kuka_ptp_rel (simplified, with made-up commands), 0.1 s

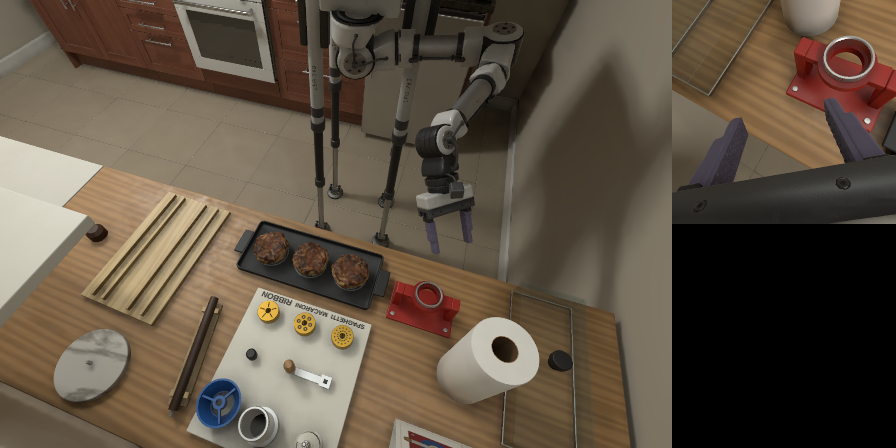R joints -98 99 92 124 125 64 -71, 693 314 142, 58 37 -73, 54 -84 0, 71. Torso joints 629. Base. Camera 1132 154 786, -55 -13 -83, -23 97 0

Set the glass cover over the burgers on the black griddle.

PTP_REL {A1 1.44, A2 -0.34, A3 0.19, A4 -4.30, A5 -0.91, A6 -1.29, A7 2.42}
